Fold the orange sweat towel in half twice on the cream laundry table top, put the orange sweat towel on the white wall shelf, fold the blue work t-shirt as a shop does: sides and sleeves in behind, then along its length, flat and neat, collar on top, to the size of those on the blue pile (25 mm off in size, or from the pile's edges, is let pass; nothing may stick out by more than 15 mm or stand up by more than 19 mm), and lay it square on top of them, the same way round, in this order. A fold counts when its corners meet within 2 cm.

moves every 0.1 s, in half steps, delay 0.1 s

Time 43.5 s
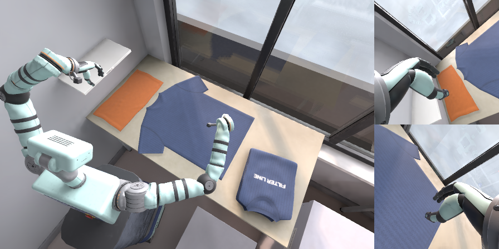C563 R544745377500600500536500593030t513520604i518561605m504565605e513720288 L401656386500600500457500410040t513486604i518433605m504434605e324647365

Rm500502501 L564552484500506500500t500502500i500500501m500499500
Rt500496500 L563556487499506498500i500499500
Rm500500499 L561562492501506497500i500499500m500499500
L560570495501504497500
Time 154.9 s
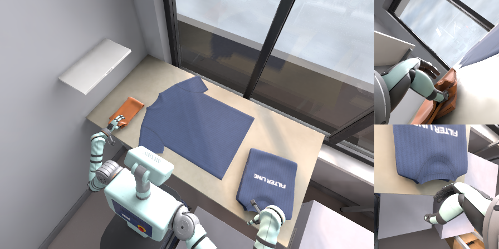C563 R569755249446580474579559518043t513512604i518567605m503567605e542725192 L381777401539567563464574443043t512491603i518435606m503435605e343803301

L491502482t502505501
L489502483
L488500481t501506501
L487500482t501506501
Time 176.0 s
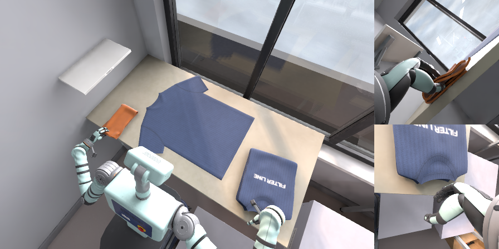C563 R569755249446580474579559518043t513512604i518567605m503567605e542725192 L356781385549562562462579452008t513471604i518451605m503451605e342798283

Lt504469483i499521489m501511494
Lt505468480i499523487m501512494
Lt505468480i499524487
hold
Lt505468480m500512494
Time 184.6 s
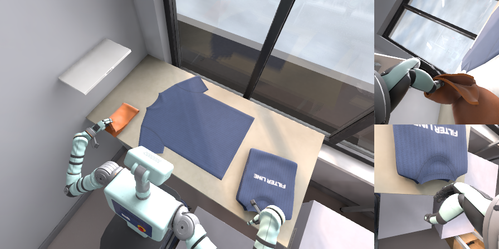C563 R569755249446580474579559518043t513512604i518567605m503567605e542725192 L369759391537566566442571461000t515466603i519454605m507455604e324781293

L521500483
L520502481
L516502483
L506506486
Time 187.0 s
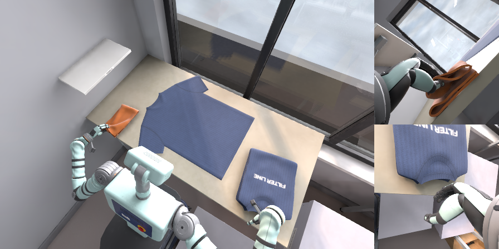C563 R569755249446580474579559518043t513512604i518567605m503567605e542725192 L357777390549565558454576454000t515466603i519454605m507454604e331789288

L488508504497500495500
L494504501
hold
hold
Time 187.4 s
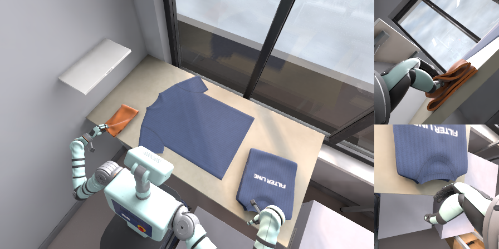C563 R569755249446580474579559518043t513512604i518567605m503567605e542725192 L355779391551565557456576453000t515466603i519454605m507454604e332790289

L498498501
L496500502
L497500504
L497500504t504467480
L499496503t502474486i498518491m497509495
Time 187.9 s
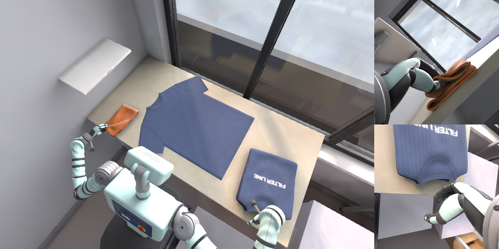C563 R569755249446580474579559518043t513512604i518567605m503567605e542725192 L355779392551565557456576453000t515466603i519454605m507454604e332790289

L502494504t499491497i499506498m497502499
L502492504t498508501i500493500m497492500
L503492501t499505501i500496500m498495500
L503492501499500498500t499511501i500491500m498490501
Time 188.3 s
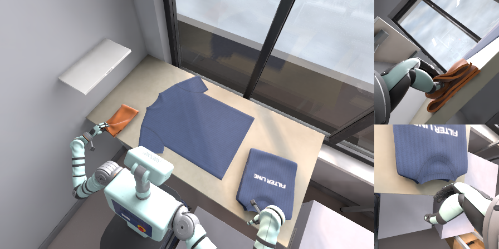C563 R569755249446580474579559518043t513512604i518567605m503567605e542725192 L356778392551565557456576453006t513470604i518451605m504450604e331790290

L502492504t500505501i500496501m499497501
L502492504t500508500i500493500m500493500
L503490501t500502500i500498500m501498500
L503490501t500507500i500494500m501493500
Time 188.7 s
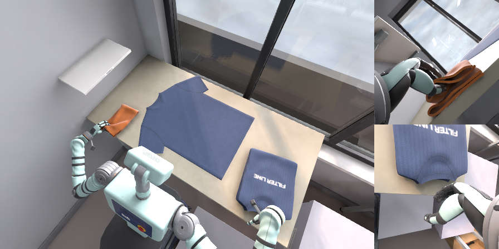C563 R569755249446580474579559518043t513512604i518567605m503567605e542725192 L356777393551565556456576452022t513478604i518443605m503443605e331789291

L502492504t500502500i500498500m500498500
L502492504t500507500i500493500m500494500
L501492502t500502500i500498500m500499500
L503492501t500507500i500494500m500494500
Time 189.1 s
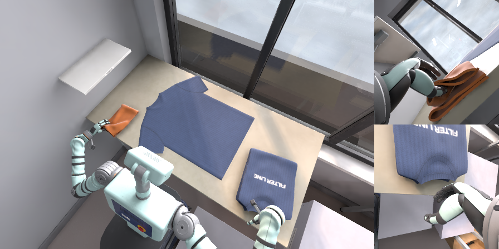C563 R569755249446580474579559518043t513512604i518567605m503567605e542725192 L357775394551565556456576452032t513483604i518438605m503438605e330789292

L504492503t500502500i500499500m500498500
L502492504t500507500i500494500m500493500
L501492502t500511500i500489500m500489500
L497494495
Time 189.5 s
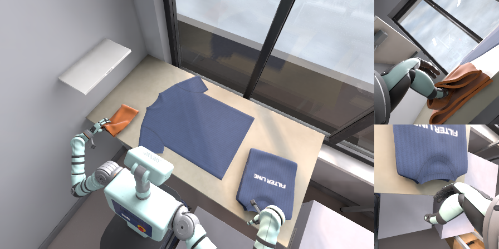C563 R569755249446580474579559518043t513512604i518567605m503567605e542725192 L358774395551565556456576452043t513489605i518433605m503432605e329788293

L495496489
L491498487
L490500485
L490502485
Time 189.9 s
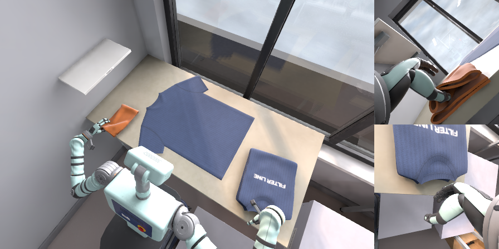C563 R569755249446580474579559518043t513512604i518567605m503567605e542725192 L357774393551565557456576452060t513497605i518425605m503424605e329788291

L491502487
L491502487
L490506485
L492508484
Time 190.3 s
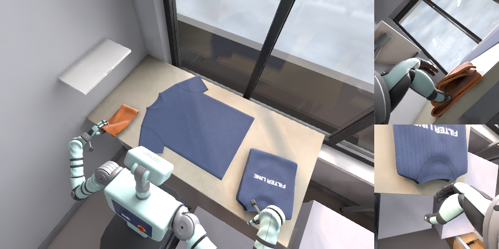C563 R569755249446580474579559518043t513512604i518567605m503567605e542725192 L355775390551565557456576452060t513497605i518425605m503424605e330788289

L492508484
L493510486
L495510485
L495508485
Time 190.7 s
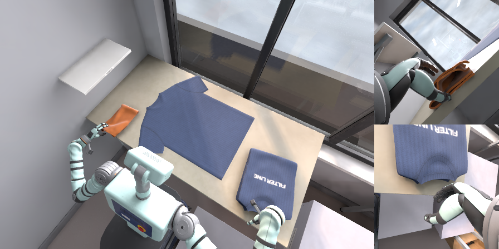C563 R569755249446580474579559518043t513512604i518567605m503567605e542725192 L354778387551565557456576452060t513497605i518425605m503424605e332789286

L495508485
L496508487
L495508489
L495506489
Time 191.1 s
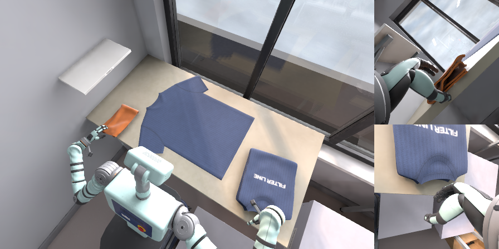C563 R569755249446580474579559518043t513512604i518567605m503567605e542725192 L353780384551565557456576452060t513497605i518425605m503424605e334790283

L496506488
hold
hold
hold
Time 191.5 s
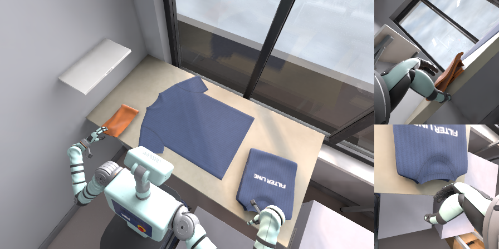C563 R569755249446580474579559518043t513512604i518567605m503567605e542725192 L352781382551565557456576452060t513497605i518425605m503424605e335791281

L501500497500496500500
L503504496500494500500
L504504496502494499500
L506504495502492499500
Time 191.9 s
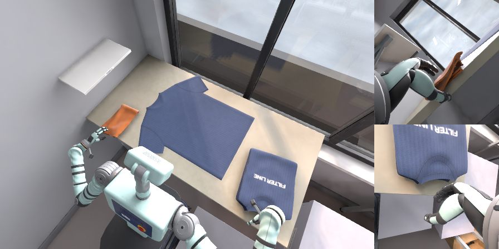C563 R569755249446580474579559518043t513512604i518567605m503567605e542725192 L353782382549564559458577451060t513497605i518425605m503424605e337792279

L506504495500492500500
L507504496500492500500
L507504496500492500500
L508502498500492500500
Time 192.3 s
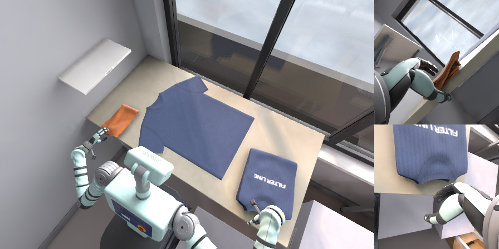C563 R569755249446580474579559518043t513512604i518567605m503567605e542725192 L355783381546564561461577449060t513497605i518425605m503424605e340793277

L509500500500492500500
L511500504
L514500511
L518500518
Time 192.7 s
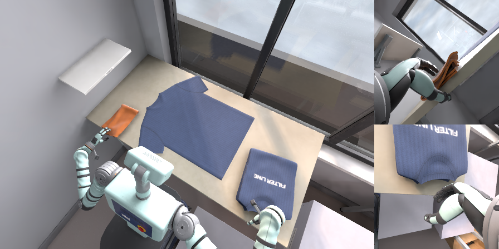C563 R569755249446580474579559518043t513512604i518567605m503567605e542725192 L357784382543564563463576447060t513497605i518425605m503424605e342794276

L516494519
L512486516500498500500e484492512
L506480508
L501478502
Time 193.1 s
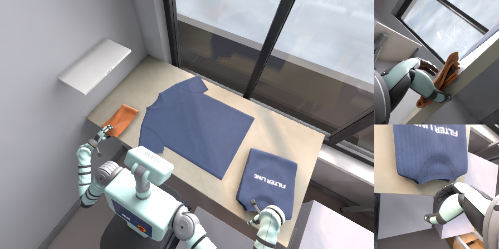C563 R569755249446580474579559518043t513512604i518567605m503567605e542725192 L361783386543564564464576447060t513497605i518425605m503424605e340794279

L498476501
L498476501
L499476498
L499478498t500497500i500503500m500503500
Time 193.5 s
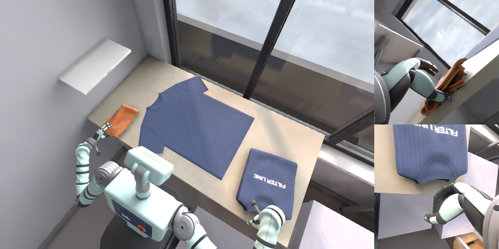C563 R569755249446580474579559518043t513512604i518567605m503567605e542725192 L361778386542565564464576447060t513497605i518425605m503424605e337792279

L496488497t500493500i500504500m500502500
L496498496t500498500i500502500m500502500
L496502496t500498500i500502500m500501500
L496502497t501488500i499508500m500505500
